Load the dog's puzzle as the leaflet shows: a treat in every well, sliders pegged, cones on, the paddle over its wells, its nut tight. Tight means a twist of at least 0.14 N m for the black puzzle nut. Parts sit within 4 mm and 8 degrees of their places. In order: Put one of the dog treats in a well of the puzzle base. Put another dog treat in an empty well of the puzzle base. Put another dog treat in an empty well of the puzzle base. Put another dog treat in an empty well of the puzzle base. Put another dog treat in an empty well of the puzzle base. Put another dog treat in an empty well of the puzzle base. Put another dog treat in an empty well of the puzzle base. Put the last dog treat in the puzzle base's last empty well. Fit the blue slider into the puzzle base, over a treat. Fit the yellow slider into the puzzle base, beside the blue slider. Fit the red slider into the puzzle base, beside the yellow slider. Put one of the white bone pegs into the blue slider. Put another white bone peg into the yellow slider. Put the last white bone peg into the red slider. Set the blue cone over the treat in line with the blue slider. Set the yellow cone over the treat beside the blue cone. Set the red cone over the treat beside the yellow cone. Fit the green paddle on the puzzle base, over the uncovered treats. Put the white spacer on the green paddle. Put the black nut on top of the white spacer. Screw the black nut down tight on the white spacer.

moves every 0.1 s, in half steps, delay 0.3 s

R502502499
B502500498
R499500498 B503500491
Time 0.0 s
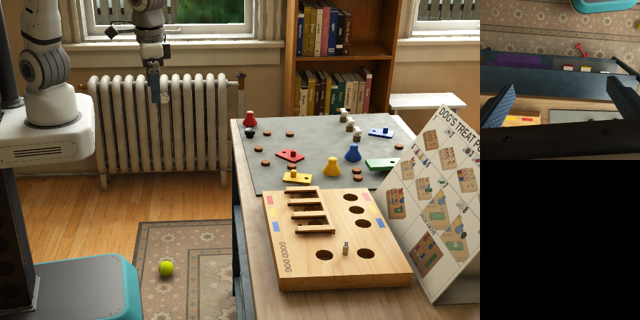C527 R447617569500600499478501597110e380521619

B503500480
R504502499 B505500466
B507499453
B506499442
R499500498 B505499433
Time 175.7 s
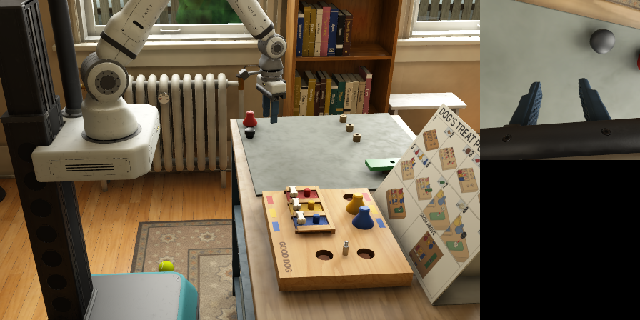C527 R523667651501600500459501591044e475541628

R461506598500478500500
R469506579501482502500
R481506556501488502500
R493504529
hold
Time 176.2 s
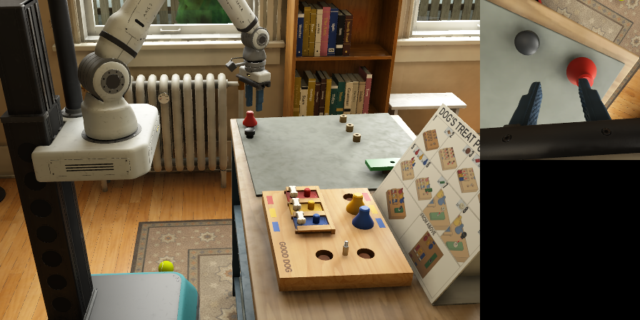C527 R512668678500600499442501581044e469542643

hold
hold
R503524507
R503542510
R505550509
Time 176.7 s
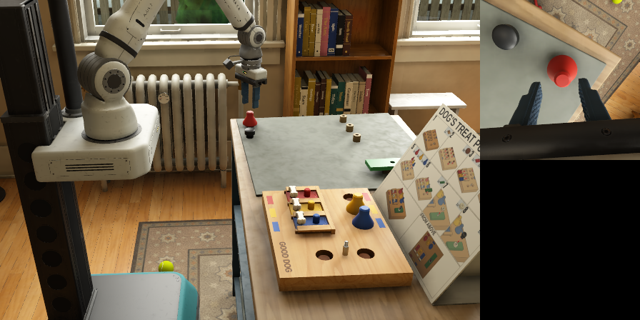C527 R510668683500600500439500579044e468543647

R504544505
R503528500
hold
hold
hold
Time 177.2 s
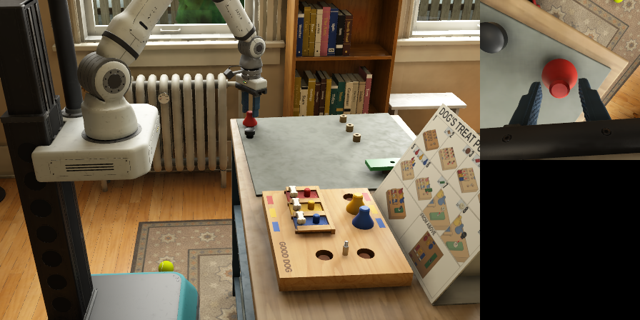C527 R510677685500600500439500579044e472548650

hold
hold
R501504502
R501504504
hold
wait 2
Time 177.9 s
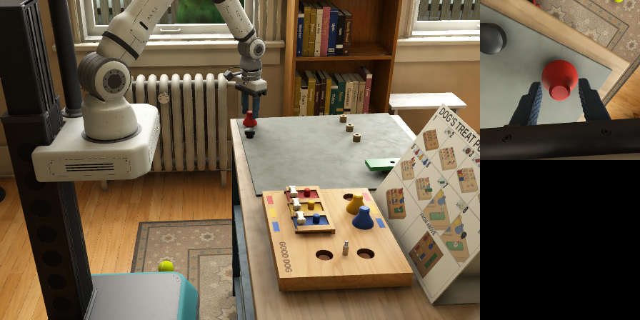C527 R510678684500600500439500579044e472549651

R503502500500500500460
R503502500500500500460
R503502500500500500460
R504504502500500500462
hold
hold
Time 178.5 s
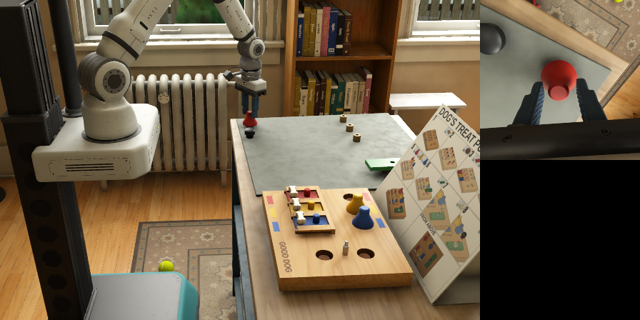C527 R510678685500600500439500579034e472548651

hold
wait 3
R504478499
R507454492500502500500
R518438468500508500500
R532440441498514501500
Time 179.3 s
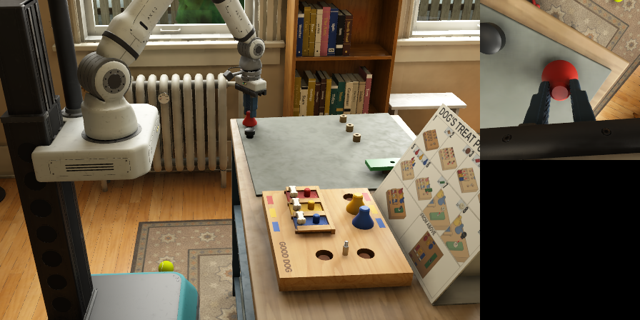C527 R510678685500600500439500579023e472549651

R544460418498520501500
R549486404498524501500
R550502400500524500500
R552506399500524500500
R552504399499524498500
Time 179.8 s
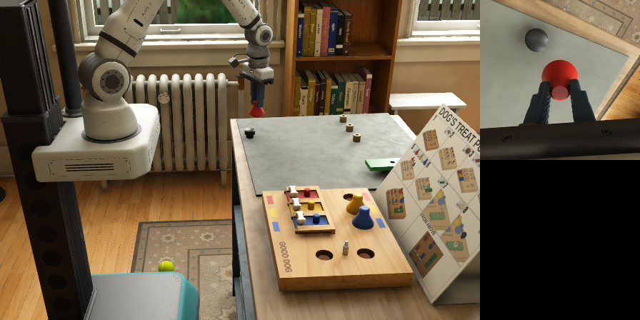C527 R516664670500600500449500586023e469540640

R552504399497526500500
R550504400498526501500
R552504399498524501500
R551504397499524498500
R552504399499524498500
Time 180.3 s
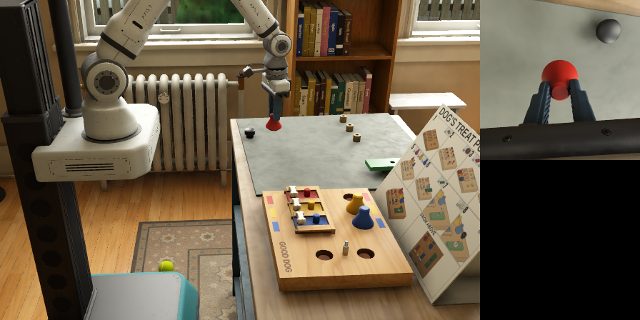C527 R529665643500600500470500595023e475540626

R552504399500524500500
R552504399498526501500
R552504399497526500500
R552504399499524498500
R554504398500524500500
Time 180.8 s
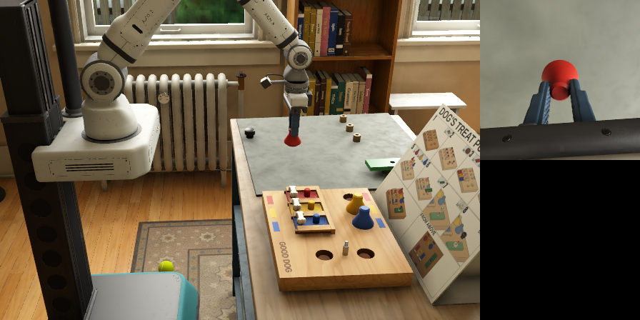C527 R541665615499600501492499600023e482544612

R552504396500524500500
R552504396499524498500
R552504396497526500500
R554504398498526501500
R554504398500524500500
